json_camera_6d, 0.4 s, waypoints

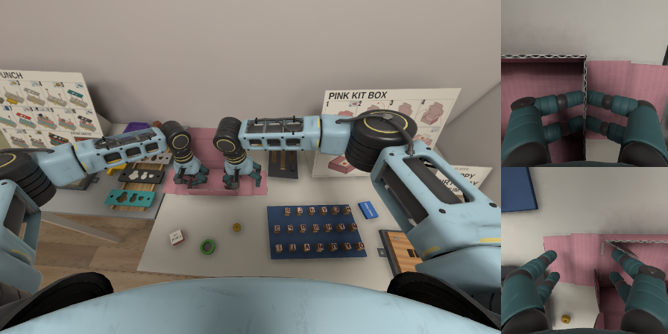R -22 46 602, 14 56 82, -99 5 13, 76, tips 19 -46 131, 19 46 131, -19 46 131, -19 -47 131. L -212 57 652, 0 66 75, -100 -2 2, 0, tips 19 7 107, 19 -7 107, -19 -6 106, -19 7 106. Base. Head 0 56. Camera 567, 0 -56 -83
{"right": {"position": [-0.022, 0.046, 0.602], "rotation": [-0.028, 0.830, -0.558, -0.990, 0.053, 0.129], "gripper": 0.076, "thumb": [0.019, -0.046, 0.131], "index": [0.019, 0.046, 0.131], "middle": [-0.019, 0.046, 0.131], "ring": [-0.019, -0.047, 0.131]}, "left": {"position": [-0.212, 0.057, 0.652], "rotation": [-0.029, 0.752, -0.658, -1.000, -0.024, 0.018], "gripper": 0.000, "thumb": [0.019, 0.007, 0.107], "index": [0.019, -0.007, 0.107], "middle": [-0.019, -0.006, 0.106], "ring": [-0.019, 0.007, 0.106]}, "base": [0.000, 0.000, 0.000], "head": [-0.001, 0.976]}

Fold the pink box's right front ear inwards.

{"right": {"position": [-0.001, 0.021, 0.579], "rotation": [-0.028, 0.829, -0.559, -0.990, 0.055, 0.131], "gripper": 0.077, "thumb": [0.019, -0.047, 0.131], "index": [0.019, 0.046, 0.131], "middle": [-0.019, 0.046, 0.131], "ring": [-0.019, -0.046, 0.131]}, "left": {"position": [-0.212, 0.062, 0.657], "rotation": [-0.029, 0.740, -0.672, -1.000, -0.024, 0.017], "gripper": 0.000, "thumb": [0.019, 0.004, 0.105], "index": [0.019, -0.002, 0.103], "middle": [-0.019, -0.006, 0.108], "ring": [-0.019, 0.006, 0.109]}, "base": [0.000, 0.000, 0.000], "head": [-0.001, 0.974]}
